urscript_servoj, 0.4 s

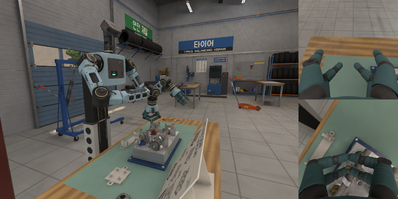R joints 39 25 -57 93 64 -89 20, 409 -37 147, -18 28 -94, 83 55 0, 0, tips 19 -6 109, 19 7 108, -19 9 110, -19 -10 110. L joints 18 20 -21 107 6 -76 117, 592 204 245, 70 3 -71, 2 -100 -2, 112, tips 19 66 131, 19 -66 131, -19 -22 132, -19 23 131. Torso joints 865. Base. Camera 805 -949 463, -40 90 -17, 91 41 -1
servoj([0.6862, 0.4291, -1.0029, 1.6255, 1.1119, -1.5605, 0.3452]) # right
rq_move(255) # right
set_thumb([0.019, -0.006, 0.109]) # right
set_index([0.019, 0.007, 0.108]) # right
set_middle([-0.019, 0.009, 0.110]) # right
set_ring([-0.019, -0.010, 0.110]) # right
servoj([0.3220, 0.3499, -0.3726, 1.8684, 0.1018, -1.3245, 2.0399]) # left
rq_move(0) # left
set_thumb([0.019, 0.066, 0.131]) # left
set_index([0.019, -0.066, 0.131]) # left
set_middle([-0.019, -0.022, 0.132]) # left
set_ring([-0.019, 0.023, 0.131]) # left
set_torso([0.865])
set_base([0.000, 0.000, 0.0000])

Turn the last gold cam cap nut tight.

servoj([0.4547, 0.4451, -0.8694, 1.8517, 0.6790, -1.4348, 1.4604]) # right
set_thumb([0.019, -0.005, 0.107]) # right
set_index([0.019, 0.005, 0.107]) # right
set_middle([-0.019, 0.004, 0.107]) # right
set_ring([-0.019, -0.005, 0.107]) # right
servoj([0.3244, 0.3486, -0.3738, 1.8664, 0.1005, -1.3257, 2.0402]) # left
set_thumb([0.019, 0.066, 0.130]) # left
set_base([0.000, 0.000, -0.0001])
